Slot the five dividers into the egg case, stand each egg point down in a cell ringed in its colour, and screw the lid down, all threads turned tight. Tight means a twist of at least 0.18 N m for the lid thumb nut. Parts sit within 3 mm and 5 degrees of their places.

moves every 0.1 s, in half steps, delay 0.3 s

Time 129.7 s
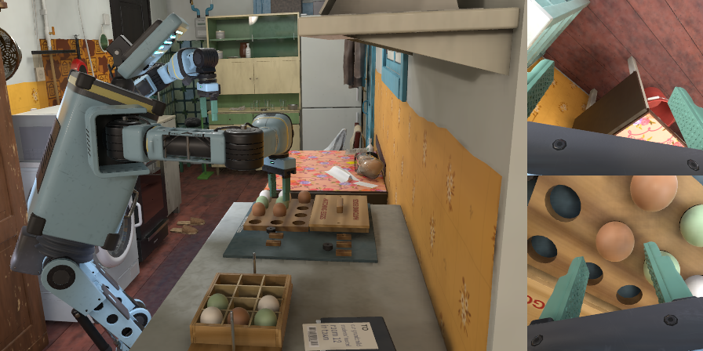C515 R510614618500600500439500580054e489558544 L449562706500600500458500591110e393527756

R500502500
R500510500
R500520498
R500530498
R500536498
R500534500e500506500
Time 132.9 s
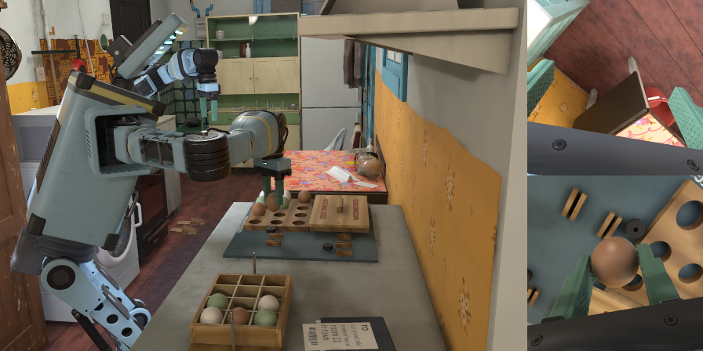C515 R504605580500600500439500579042e468556512 L449562706501600500458501591110e393527756

R486492395
R488492393e424504461
R488492393e424506467
R486494395e431510474
R486494395
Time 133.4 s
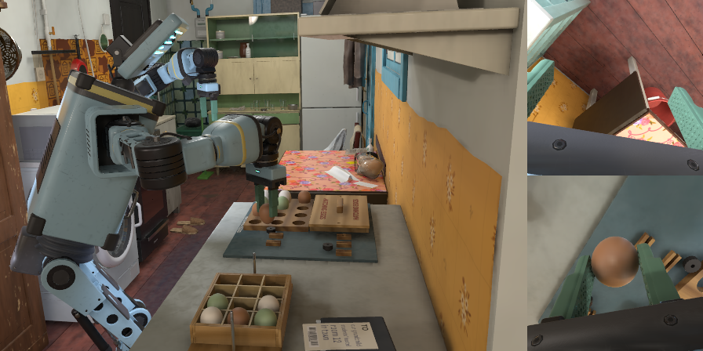C515 R500603551500600500439500579042e446555497 L449562706501600500458501591110e393527756

R486496395
R486496395
R486498395
R486500395e459504494
R486500395e463506495
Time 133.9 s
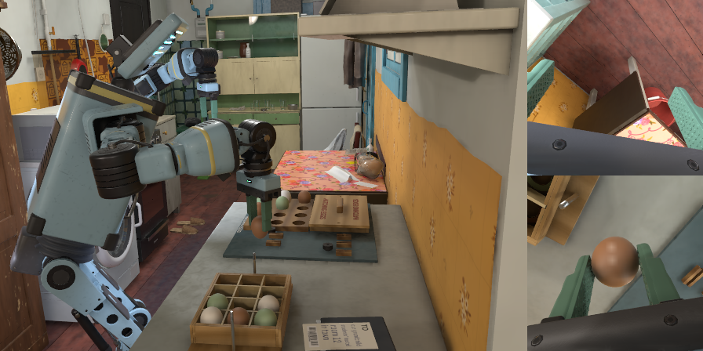C515 R496602523500600501439500579042e427556490 L449562706501600500458501591110e393527756

R486500395e470502497
R486498395e478498498
R486500399e488498499
R487510407e492500499
R488522421e496504500
